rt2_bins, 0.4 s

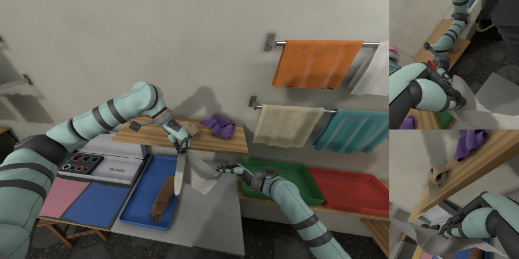R 428 -31 341, -20 98 6, 93 21 -31, 0, tips 12 37 105, 18 41 105, 3 41 105. L 411 112 430, 0 0 -100, 18 98 0, 0, tips 9 -40 104, 17 -36 103, 5 -45 108. Base. Head 9 36. Camera 86 13 769, 80 12 -59, 15 -99 0

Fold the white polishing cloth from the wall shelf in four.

0 127 117 131 107 89 117 255 128 128 128 128 128 128 128 128 128 129 127 119 128 127 134 255 128 128 128 128 128 128 128 128 128 128 128 128 128 128
